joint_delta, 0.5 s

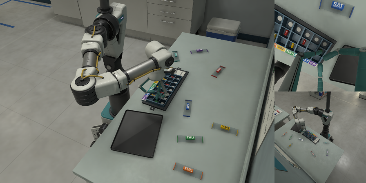R joints 91 72 -83 125 -90 93 -29, 384 -257 885, 0 0 -100, -13 -99 0, 8, tips 0 0 200, 14 8 146, -14 8 146. Torso joints 283. Base. Camera 667 -1089 1744, -32 67 -68, 93 37 -7

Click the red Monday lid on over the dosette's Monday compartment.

R507369508441501520571501t500501500i500501501m500500500 B500500500
